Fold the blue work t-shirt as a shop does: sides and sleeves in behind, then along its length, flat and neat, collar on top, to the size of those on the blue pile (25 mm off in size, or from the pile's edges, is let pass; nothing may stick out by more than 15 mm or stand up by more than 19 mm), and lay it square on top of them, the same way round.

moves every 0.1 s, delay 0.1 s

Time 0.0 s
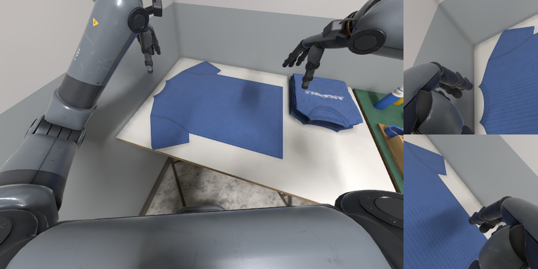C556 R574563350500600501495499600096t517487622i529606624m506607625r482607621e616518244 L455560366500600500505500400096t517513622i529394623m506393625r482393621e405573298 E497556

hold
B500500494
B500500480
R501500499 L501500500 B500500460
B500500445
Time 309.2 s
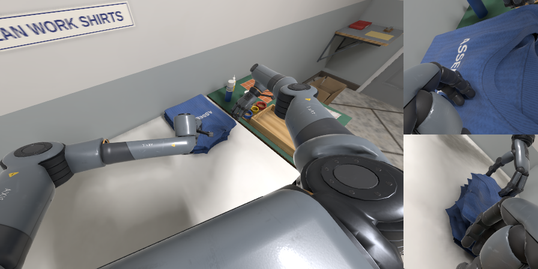C553 R552639387482598496420483443021t517528623i525565624m506565624r486566621e564565327 L490635351500600500485500401072t517497624i528409625m506409625r483409621e408572283 E480553

hold
hold
hold
L500497499e498494501
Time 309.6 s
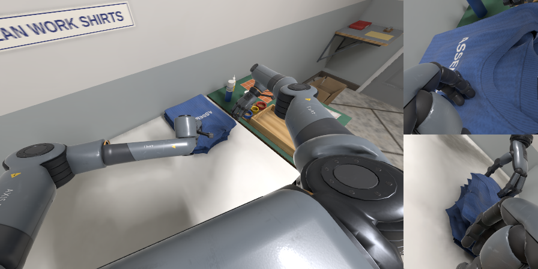C552 R552639387482598496420483443021t517528623i525565624m506565624r486566621e564565327 L491636351500600501485501401072t517497624i528409625m506409625r483409621e408573283 E480553

L500492499
L499488499
L499486498
L498487497
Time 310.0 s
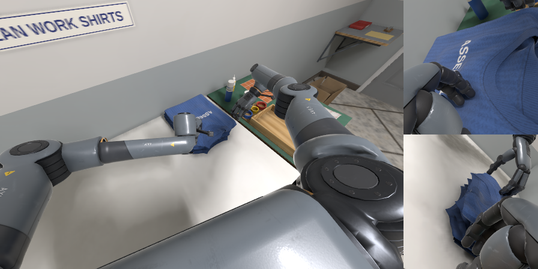C553 R552639387482598496420483443021t517528623i525565624m506565624r486566621e564565327 L490632350500600500485500401072t517497624i528409625m506408625r483409621e407570283 E480553

L498488496499499500500
L497487494498497500500
L496487491498497500500
L494489487498497500500
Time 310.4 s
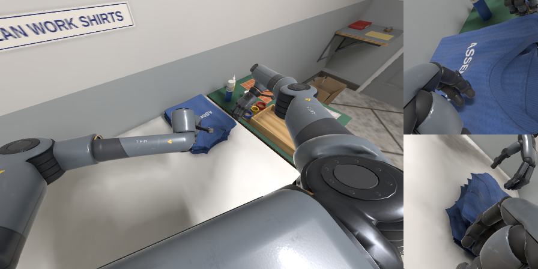C553 R552639387482598496420483443021t517528623i525565624m506565624r486566621e564565327 L489627348500600499488499401072t517497624i528409625m506408625r483409621e405568283 E480553

L493490484499497500500
R499500500 L491491483499497501500
L491493482498498501500
L492495482498498500500e490495494
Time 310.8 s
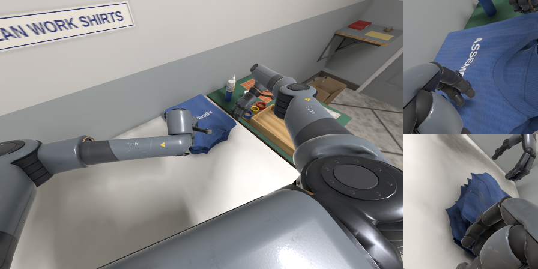C553 R552639387482598496420483443021t517528623i525565624m506565624r486566621e564565327 L486623341500600497492497400072t517497624i528409625m506408625r483409621e401566281 E480553

L493497482499498500500e490495494
L494498484499498500500
R501499499 L494499486
L496499492
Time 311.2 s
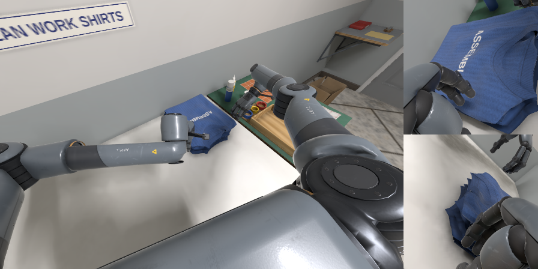C553 R552639387482598496420483443021t517528623i525565624m506565624r486566621e564565327 L483621334500600496495496400072t517497624i528409625m506408625r483409621e397565278 E480553

R501500500 L499500497
hold
hold
R499500500t500499500i500502500m500502500r500501500
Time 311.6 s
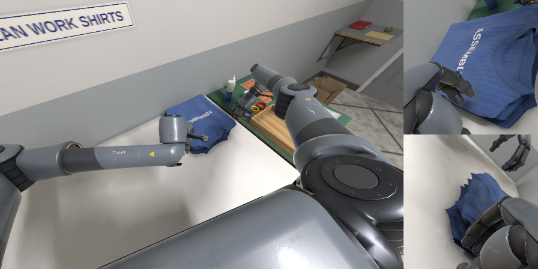C553 R552639387482598496420483443021t517528623i525565624m506565624r486566621e564565327 L482621333500600495495495400072t517497624i528409625m506408625r483409621e396565277 E480553

R498500500t500497500i500504500m500503500r500503500
R498501500m500504500
R497501500t500497500
R497501500t500496500i500504500m500504500r500504500
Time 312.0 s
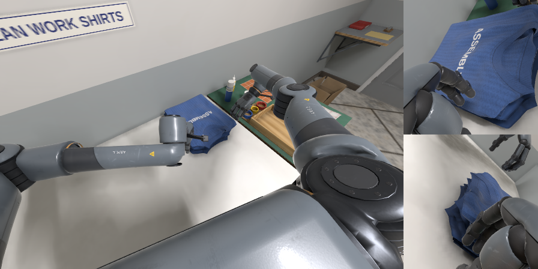C553 R551639387482598496420483443027t517525624i525568625m506568624r485569621e564565327 L482621333500600495495495400072t517497624i528409625m506408625r483409621e396565278 E480553

R497501499t500497500i500502500m500502500r500503500
R497500498t500496500i500504500m500504500r500504500
R497500498m500502500
R497500498t500497500i500503500m500503500r500502500
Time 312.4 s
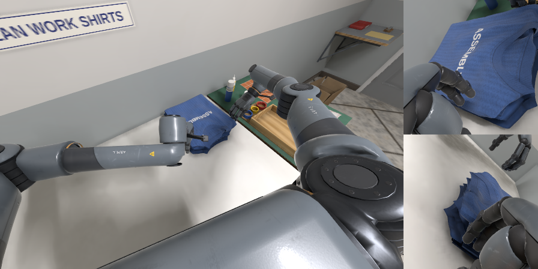C553 R550640387482598496420483443034t517522623i526572625m506572624r485572621e566564326 L482621333500600495495495400072t517497624i528409625m506408625r483409621e396565277 E480553

R496500498r500502500
R496500498
R497500498t500499500i500501500m500501500
R497499498t500499500r500501500
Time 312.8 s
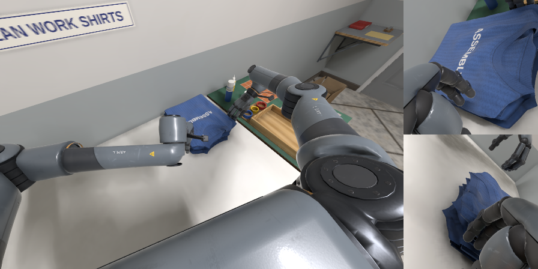C553 R548640386482598496420483443038t517520623i526574625m506574624r485575621e569564325 L482621333500600495495495400072t517497624i528409625m506408625r483409621e396565277 E480553

R497499497t500498500i500501500m500501500r500501500
R497500497i500501500
R498500497i500501500m500501500r500501500
R498500498
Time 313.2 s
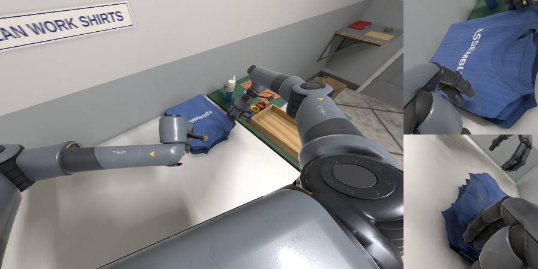C553 R547640385482598496420483443041t516518623i526575625m506575624r485575621e572562324 L482621333500600495495495400072t517497624i528409625m506408625r483409621e396565277 E480553

R498500498
hold
hold
hold
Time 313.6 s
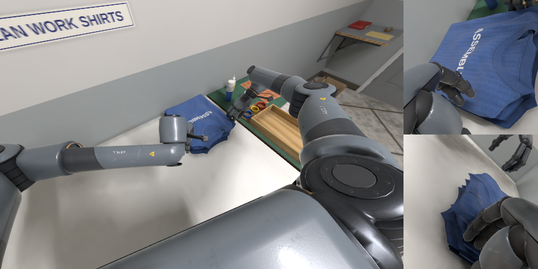C553 R546640384482598496420483443041t516518623i526575625m506575624r485576621e573562324 L482621333500600495495495400072t517497624i528409625m506408625r483409621e396565277 E480553

R500499500
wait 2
R505499505t500501500r500497500
R511498508t501505500i500498500m500499500r501494500
R511498507500502500500t500502500m500498500r500498500
R508496504500503499500t500504500i500498500m500499500r500496500
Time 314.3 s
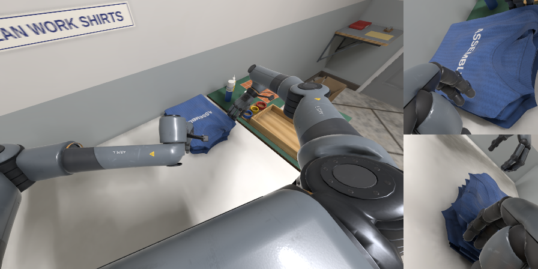C553 R549639386482598496420483443040t517519623i526575625m506575624r485573621e569563325 L482621333500600495495495400072t517497624i528409625m506408625r483409621e396565278 E480553

R506492501500506498500t500499500m500499500r500502500
R504487499500508497500i500501500r500502500
R504484498500510497500i500501500
R503482499501511497500t500498500m500501500r500502500
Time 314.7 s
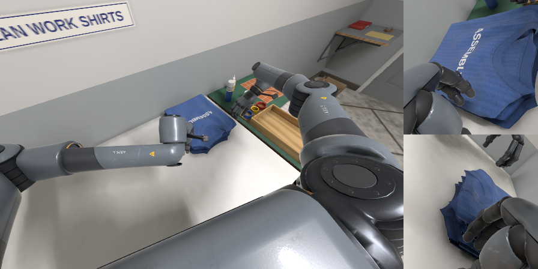C553 R552636387484599497415485450037t517521624i526573625m506574624r485573621e575560324 L482621333500600495495495400072t517497624i528409625m506408625r483409621e396565277 E480553

R502483498500511497500
R502485498500511497500i500501500m500502500r500502500
R502488498500512497500t500499500
R502490498500513498500t500498500i500502500
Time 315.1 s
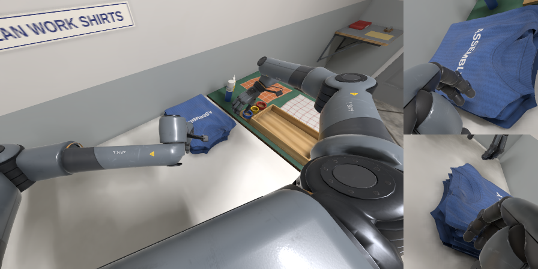C553 R553629387489599499407489465039t517519623i526574625m506575624r485575621e586553318 L482621333500600495495495400072t517497624i528409625m506408625r483409621e396565277 E480553

R502491497499513498500i500501500m500501500r500501500
R502491496499513497500i500501500m500501500r500501500
R501491497499513497500i500501500
R501492496499514498500t500499500m500501500r500501500
